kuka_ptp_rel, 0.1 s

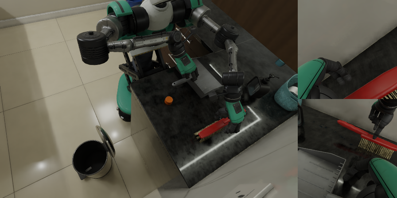R joints 127 42 -99 136 68 -66 106, 411 23 967, -2 37 -93, 100 6 0, 54, tips 15 12 124, 24 81 126, 6 81 125, -10 40 66, -22 39 59. L joints 104 9 -79 59 57 -76 51, 702 -2 958, 0 0 -100, -100 -1 0, 55, tips 15 -13 124, 24 -83 125, 6 -83 125, -10 -40 66, -22 -39 60. Torso joints 172. Camera 735 -469 1573, -39 32 -86, 48 87 11

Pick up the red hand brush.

R: PTP_REL {A1 0.01, A2 0.06, A3 0.00, A4 0.05, A5 0.00, A6 0.01, A7 -0.01}
L: PTP_REL {A1 -0.79, A2 -0.03, A3 -0.28, A4 0.21, A5 -0.61, A6 0.56, A7 0.51}
L: GRIP(50.6)
L: SET_thumb({thumb_x 0.1, thumb_y -1.1, thumb_z 0.1})
L: SET_middle({middle_x 0.0, middle_y 0.9, middle_z 0.0})
